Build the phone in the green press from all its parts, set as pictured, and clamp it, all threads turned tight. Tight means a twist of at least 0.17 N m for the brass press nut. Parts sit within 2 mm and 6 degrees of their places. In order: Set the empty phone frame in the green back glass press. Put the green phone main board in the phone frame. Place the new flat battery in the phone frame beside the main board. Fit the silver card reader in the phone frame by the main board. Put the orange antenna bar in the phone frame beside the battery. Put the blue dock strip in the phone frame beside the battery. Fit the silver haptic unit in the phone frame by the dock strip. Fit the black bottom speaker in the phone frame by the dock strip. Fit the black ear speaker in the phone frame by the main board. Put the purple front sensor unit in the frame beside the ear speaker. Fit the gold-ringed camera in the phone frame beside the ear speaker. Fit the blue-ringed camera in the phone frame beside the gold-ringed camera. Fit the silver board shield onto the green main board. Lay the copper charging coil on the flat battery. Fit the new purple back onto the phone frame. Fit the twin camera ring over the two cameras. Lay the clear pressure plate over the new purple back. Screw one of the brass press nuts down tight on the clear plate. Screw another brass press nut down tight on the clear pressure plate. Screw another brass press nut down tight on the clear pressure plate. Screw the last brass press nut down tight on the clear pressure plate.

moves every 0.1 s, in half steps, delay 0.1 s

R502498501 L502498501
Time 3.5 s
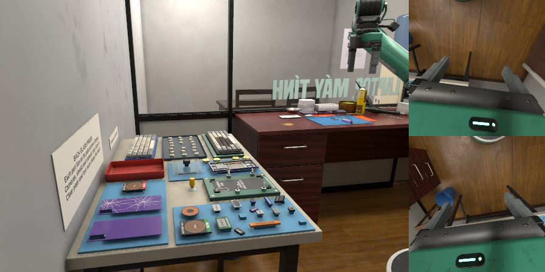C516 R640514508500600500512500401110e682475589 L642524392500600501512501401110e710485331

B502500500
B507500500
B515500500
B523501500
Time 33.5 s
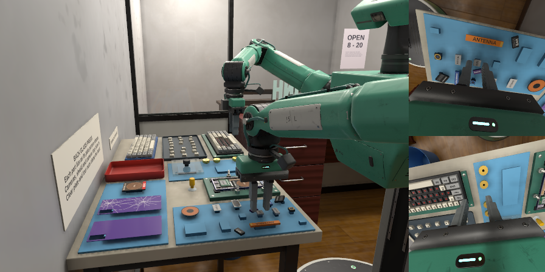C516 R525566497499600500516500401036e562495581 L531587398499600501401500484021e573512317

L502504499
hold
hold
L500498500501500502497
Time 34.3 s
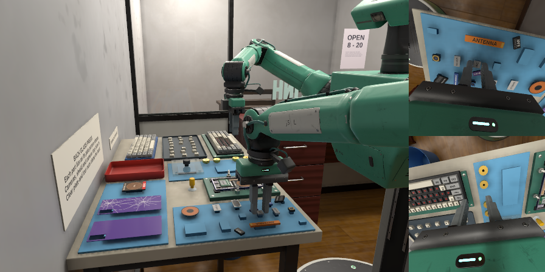C516 R525566497499600500516500401036e562495581 L531589398499600501401499484015e573513317

L502498499500500500497
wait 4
L502488501
L502474501
L501460504
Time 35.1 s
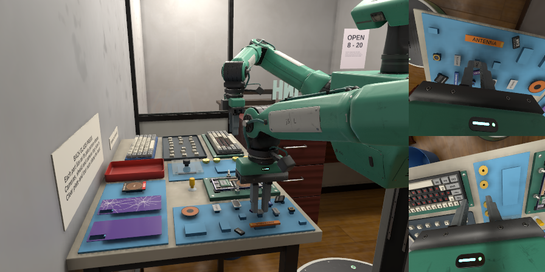C516 R525566497499600500516500401036e562495581 L531587398499600501401499484014e573512317

L498456509
L490468525503500497500
L481482544507500496500e469490533
L474492559507500494500
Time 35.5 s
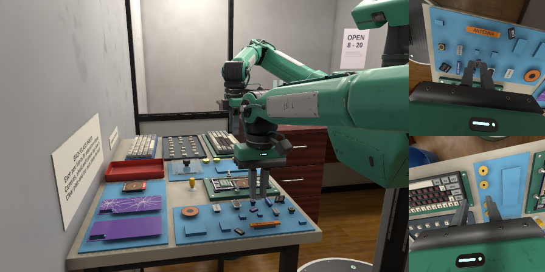C516 R525566497499600500516500401036e562495581 L530580402500600502401501484014e573509319

L471496568507502494500
L470498572509502495500
L469498570509500495500
L471498570507500496500e455506556
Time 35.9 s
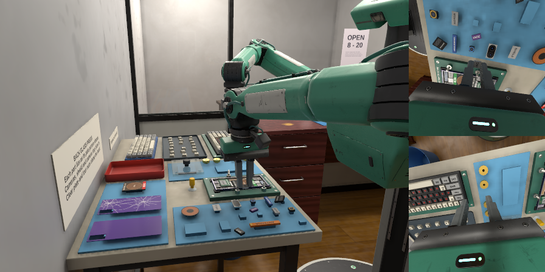C516 R525566497499600500516500401036e562495581 L523579416505600508401506485014e563509329

L472500567507500496500e459506555
L478504556507500496500e468514542
L483510538507500496500e477518529
L491520519
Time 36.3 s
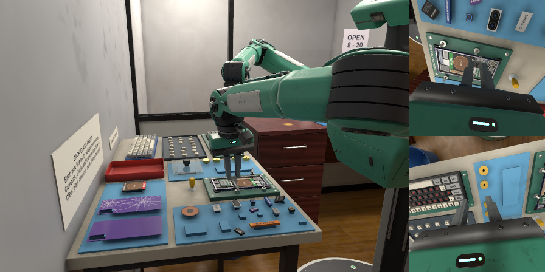C516 R525567497499600500516500401036e561495581 L518580429509599513402511485014e555511340

L498530507
L502530501
L503522497
L503512497
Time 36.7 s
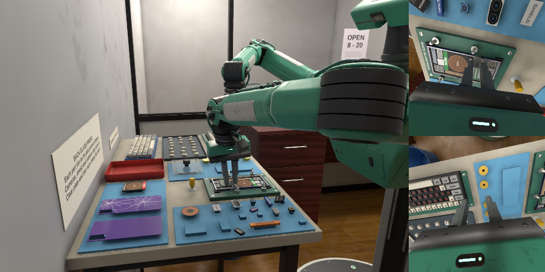C516 R525566497499600500516500401036e562495581 L517586431509599514402511485014e553515342

hold
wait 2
L500500500
L500502500
L502502499
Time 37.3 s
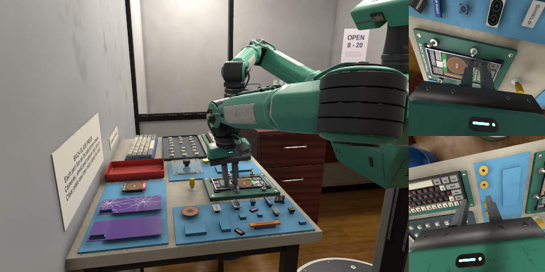C516 R525566497499600500516500401036e562495581 L517587431509599514402511485014e553516342

L501502498
hold
L499500496
L499498496
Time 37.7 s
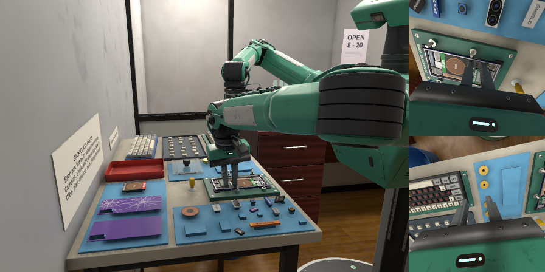C516 R525566497499600500516500401036e562495581 L517588431509599514402511485014e553516342

L501498496500500500504
hold
hold
L502492499
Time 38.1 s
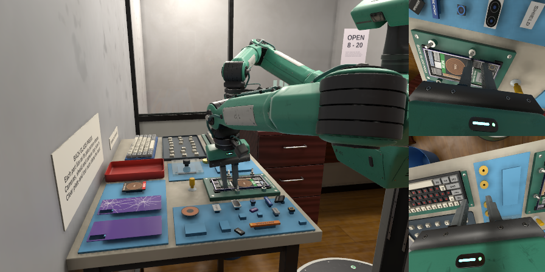C516 R525566497499600500516500401036e562495581 L517588430509599514402511485018e553516341

L502486499
L502488499
hold
hold
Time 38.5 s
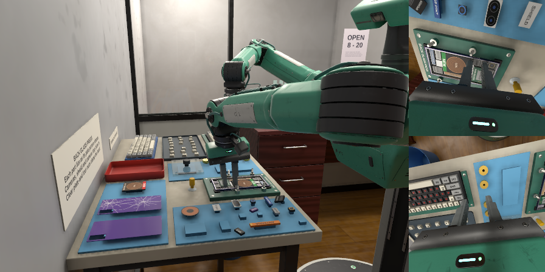C516 R525566497499600500516500401036e562495581 L517586430509599514402511485018e553515341

L502488499
L504476499
L508468490e510482491
L512472476499500502540e516478483
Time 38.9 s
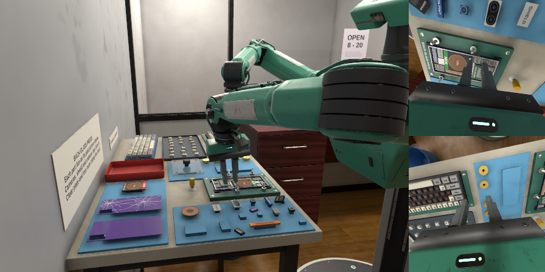C516 R525566497499600500516500401036e562495581 L517583430509599514402511485018e553515341

L518480452495500503540
L526492429493500504540
L531498415493500506520
L533500408493500506500e557494433
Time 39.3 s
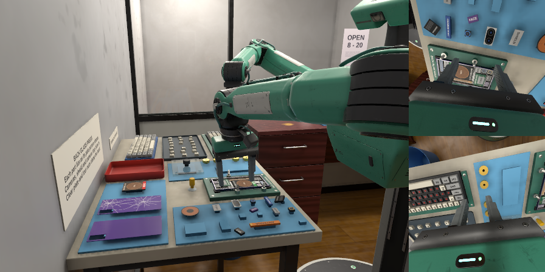C516 R525566497499600500516500401036e562495581 L521580419506599510401508485075e559511334

L534498410493500504500
L534498410493500504500
L534498410493500504500
L534500412493498504500e564504446
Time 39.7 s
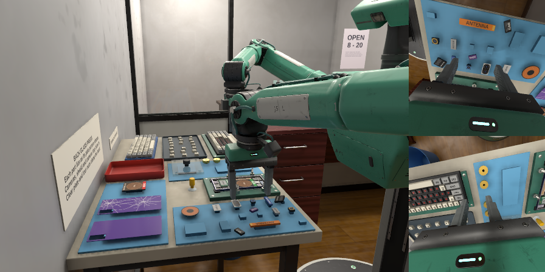C516 R525566497499600500516500401036e562495581 L527580400502600506401503485075e571511320

L529500424493500504500e557502456
L523502440493500504500e543508468
L514514465e522510482
L506524484
